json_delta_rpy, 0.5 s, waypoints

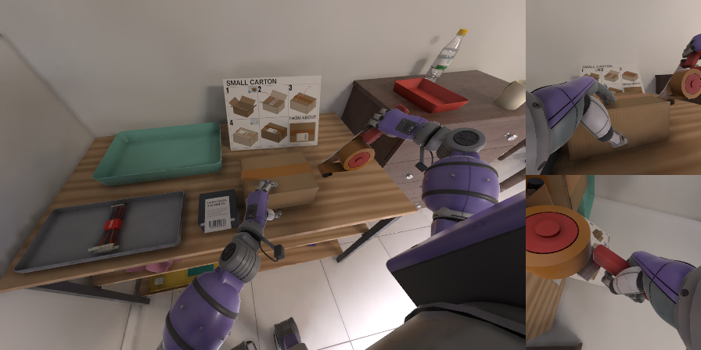R 482 -573 237, 86 -37 -34, 48 83 30, 0, tips 41 67 105, 19 37 83, 4 34 71, -9 30 66. L 402 -177 95, 34 -69 -64, -83 11 -55, 74, tips 15 -3 125, 24 -91 125, 7 -93 125, -10 -40 66. Base. Head -22 50. Camera 143 -29 567, 60 -24 -77, -37 -93 0

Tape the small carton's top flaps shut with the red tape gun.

{"right": {"position": {"x": 0.7, "y": 4.1, "z": -1.0}, "rotation": {"roll": 0.3, "pitch": 0.5, "yaw": 0.0}, "thumb": {"thumb_x": -0.5, "thumb_y": 2.8, "thumb_z": -1.5}, "index": {"index_x": -0.6, "index_y": -2.5, "index_z": -1.8}, "middle": {"middle_x": -0.4, "middle_y": 0.4, "middle_z": -1.5}, "ring": {"ring_x": 0.0, "ring_y": 0.8, "ring_z": -1.7}}, "left": {"position": {"x": 0.3, "y": -1.1, "z": -7.6}, "rotation": {"roll": 0.3, "pitch": 0.4, "yaw": 0.1}, "grip": 0.75, "thumb": {"thumb_x": 0.0, "thumb_y": 0.1, "thumb_z": 0.0}, "index": {"index_x": 0.0, "index_y": -0.1, "index_z": 0.0}, "middle": {"middle_x": -1.5, "middle_y": 4.2, "middle_z": 0.7}, "ring": {"ring_x": 0.0, "ring_y": 0.0, "ring_z": 0.5}}, "base": {"forward": -0.1, "left": -0.1, "turn_left": 0.0}}
